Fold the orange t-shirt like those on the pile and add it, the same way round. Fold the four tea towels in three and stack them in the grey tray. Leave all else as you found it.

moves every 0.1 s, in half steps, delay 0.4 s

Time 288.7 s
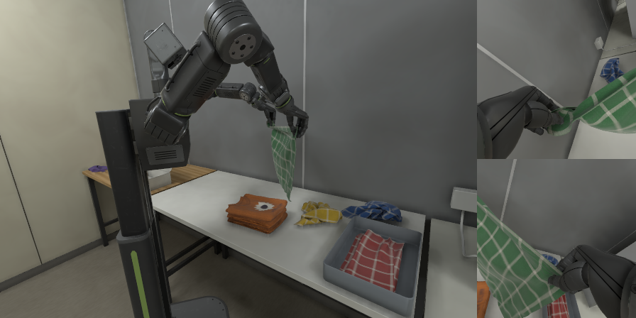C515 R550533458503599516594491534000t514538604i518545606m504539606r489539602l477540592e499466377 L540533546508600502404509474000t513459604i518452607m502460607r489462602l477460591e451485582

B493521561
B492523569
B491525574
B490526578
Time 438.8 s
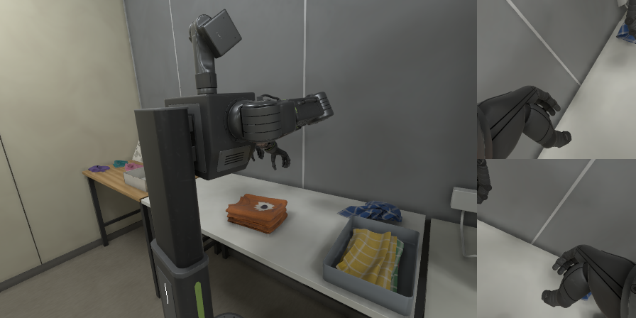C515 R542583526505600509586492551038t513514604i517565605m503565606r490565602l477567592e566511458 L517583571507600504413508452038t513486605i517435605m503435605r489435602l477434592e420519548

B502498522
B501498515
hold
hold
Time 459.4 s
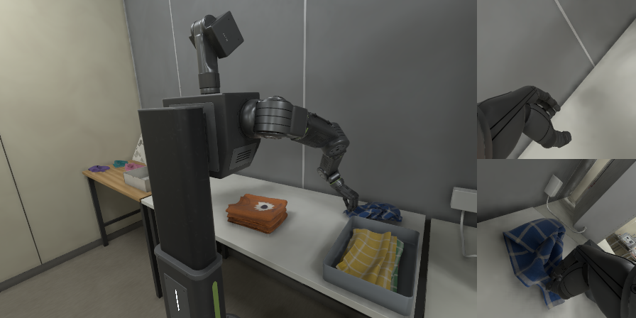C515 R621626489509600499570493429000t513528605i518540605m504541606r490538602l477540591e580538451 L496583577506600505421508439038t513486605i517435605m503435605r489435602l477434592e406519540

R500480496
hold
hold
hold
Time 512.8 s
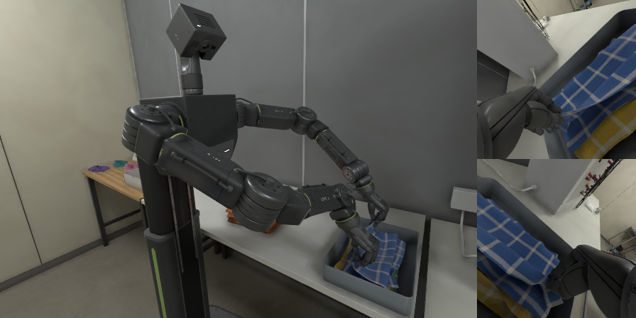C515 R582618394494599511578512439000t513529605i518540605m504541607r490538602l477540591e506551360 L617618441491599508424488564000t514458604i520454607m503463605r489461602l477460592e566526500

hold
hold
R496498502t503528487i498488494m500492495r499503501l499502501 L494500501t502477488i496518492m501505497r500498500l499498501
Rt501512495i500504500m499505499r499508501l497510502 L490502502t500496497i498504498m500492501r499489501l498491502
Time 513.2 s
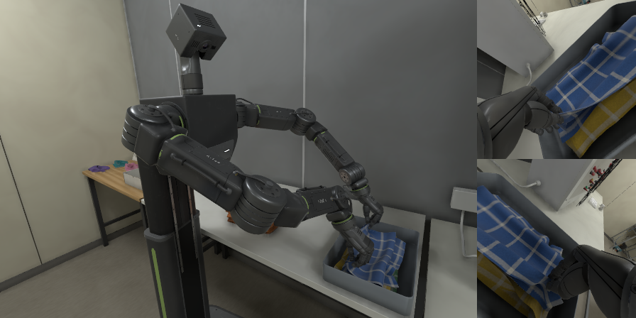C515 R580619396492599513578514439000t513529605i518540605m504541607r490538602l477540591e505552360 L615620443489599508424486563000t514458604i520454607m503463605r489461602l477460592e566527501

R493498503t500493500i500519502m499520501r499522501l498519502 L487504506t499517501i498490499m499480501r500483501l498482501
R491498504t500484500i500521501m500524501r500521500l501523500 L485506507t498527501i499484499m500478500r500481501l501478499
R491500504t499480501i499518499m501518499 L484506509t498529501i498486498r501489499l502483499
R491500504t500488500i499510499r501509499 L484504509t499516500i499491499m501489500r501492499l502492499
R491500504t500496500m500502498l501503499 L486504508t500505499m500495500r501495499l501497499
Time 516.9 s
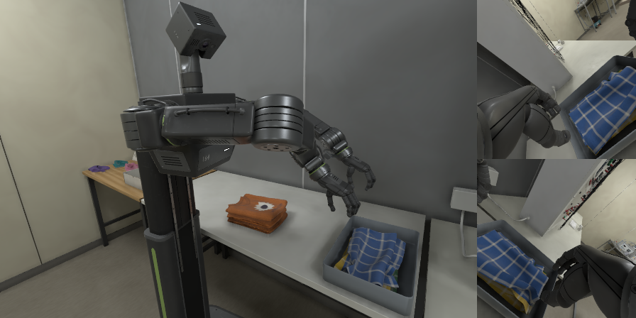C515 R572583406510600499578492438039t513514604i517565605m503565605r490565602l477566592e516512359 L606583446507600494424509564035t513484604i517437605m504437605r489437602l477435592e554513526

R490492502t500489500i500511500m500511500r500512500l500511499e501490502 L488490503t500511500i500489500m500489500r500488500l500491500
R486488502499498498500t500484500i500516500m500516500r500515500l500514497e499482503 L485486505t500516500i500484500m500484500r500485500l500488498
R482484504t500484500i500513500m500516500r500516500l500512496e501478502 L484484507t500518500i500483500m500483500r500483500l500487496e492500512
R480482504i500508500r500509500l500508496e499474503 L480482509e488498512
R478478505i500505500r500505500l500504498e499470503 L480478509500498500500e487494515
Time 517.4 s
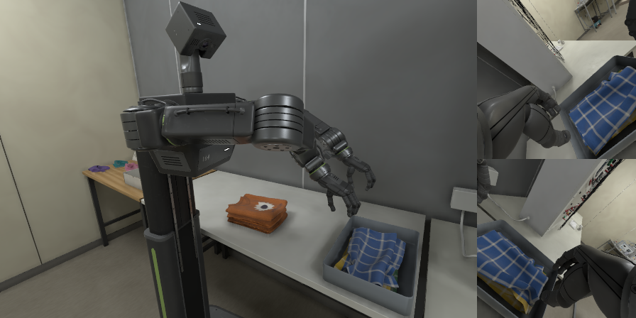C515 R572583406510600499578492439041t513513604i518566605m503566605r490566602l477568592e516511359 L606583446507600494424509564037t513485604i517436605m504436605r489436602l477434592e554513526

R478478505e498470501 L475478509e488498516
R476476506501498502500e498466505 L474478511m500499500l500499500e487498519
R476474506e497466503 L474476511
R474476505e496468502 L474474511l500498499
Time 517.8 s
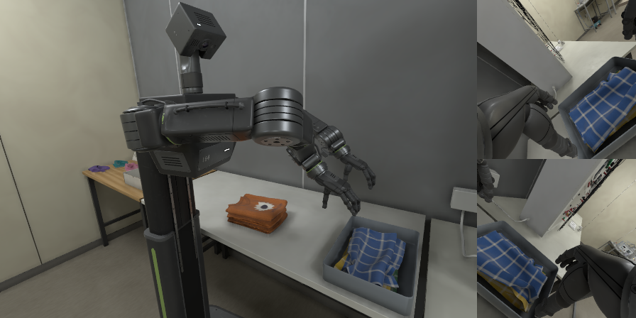C515 R570581407511599499579491439077t513494605i518583605m503584605r489584602l477584588e516508359 L604581447507600494424509564077t513505605i517416605m504417605r489416603l477419589e552513529

R472476506e496464506 L473474512500498500500
R472474506500498500500e495466504 L472474510
R474476505e496468506 L473476512
R474476505e495470504 L474474510
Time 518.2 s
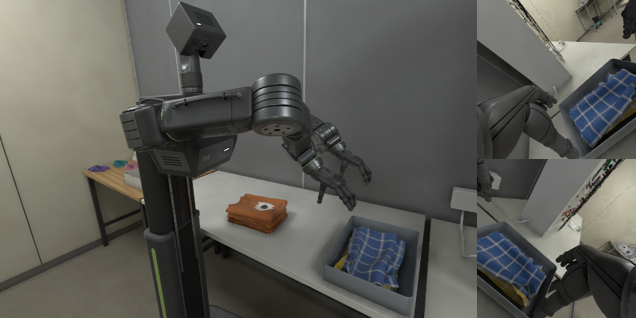C515 R566577408510599499579491440080t513493604i518586605m503585605r489586602l477585587e516501360 L600577449507600494423509563080t513507604i517415605m504415605r489415602l476416588e548512532

R476476504e495472504 L476476511
R477478503e495474504 L478478510500498500500
R480480504500498500500e495476504 L480480509
R482482504e495480504 L482482508
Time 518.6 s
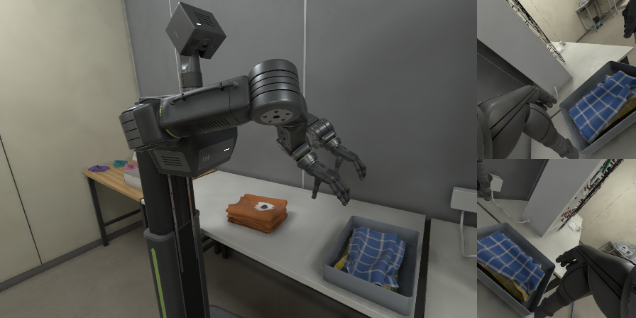C515 R563574409510599499580491440080t513493604i518586605m503585605r489586602l477585587e515497360 L596573451507600494422509562080t513507604i517415605m504415605r489415602l477417588e546512535

R484486503e496482506 L483484505
R486488502e497488503 L486488504
R490492502 L490492502
hold
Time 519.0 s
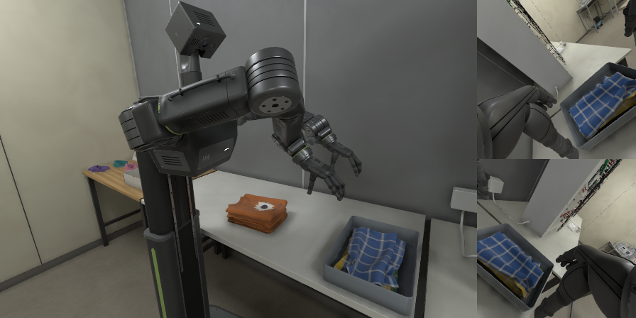C515 R559570410510599499580491441080t513493604i518586605m503585605r489586602l477585587e514492361 L593570453507600494422509562080t513507604i517415605m504415605r489415602l477417588e542512538

hold
hold
hold
hold
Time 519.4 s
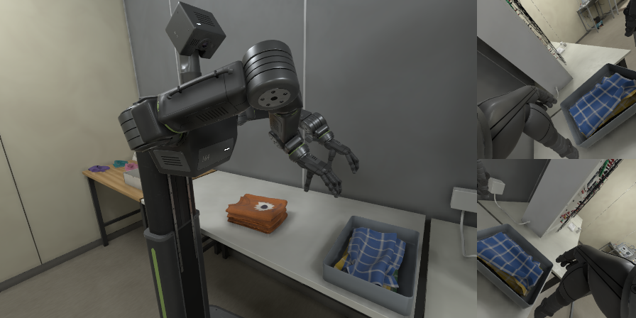C515 R558568410510599499580491441080t513493604i518586605m503585605r489586602l477585587e514490361 L591568454507600494422509562080t513507604i517415605m504415605r489415602l477417588e541512539

hold
hold
hold
hold
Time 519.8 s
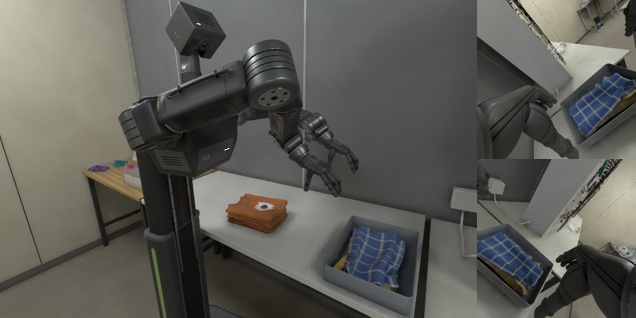C515 R558568410510600499580492441080t513493604i518586605m503585605r489586602l477585587e514490361 L591568454507600494422509562080t513507604i517415605m504415605r489415602l477417588e541512539

hold
hold
hold
hold
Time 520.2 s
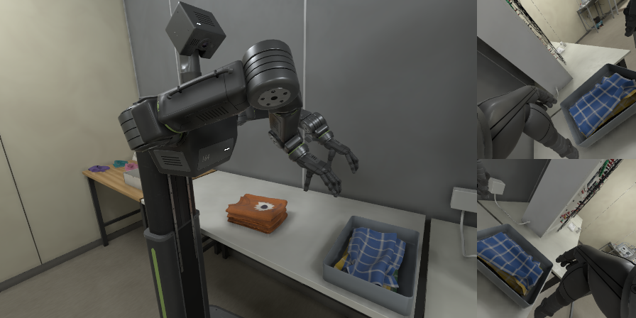C515 R558568410510600499580492441080t513493604i518586605m503585605r489586602l477585587e514490361 L591568454507600494422509562080t513507604i517415605m504415605r489415602l477417588e541512539

done
